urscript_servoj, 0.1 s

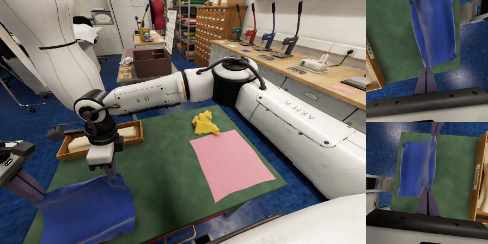R joints 97 -5 -100 78 -72 70 -10, 391 150 887, -11 22 -97, 99 0 -12, 3. L joints 117 65 -125 110 -81 85 130, 390 357 886, -12 8 -99, -99 1 12, 2. Torso joints 323. Base. Head -17 43. Camera 149 -24 1297, 70 -22 -68, -30 -95 0
servoj([1.6948, -0.0798, -1.7512, 1.3652, -1.2564, 1.2135, -0.1717]) # right
rq_move(250) # right
servoj([2.0505, 1.1294, -2.1763, 1.9209, -1.4204, 1.4895, 2.2657]) # left
rq_move(251) # left
set_torso([0.323])
set_base([0.000, 0.000, 0.0000])
set_head([-0.3012, 0.7517])

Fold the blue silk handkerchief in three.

servoj([1.6602, -0.0867, -1.7851, 1.3253, -1.3050, 1.1720, -0.2051]) # right
rq_move(246) # right
servoj([1.9882, 1.0996, -2.1791, 1.8696, -1.4584, 1.4065, 2.2550]) # left
rq_move(255) # left
set_base([0.000, 0.000, 0.0002])
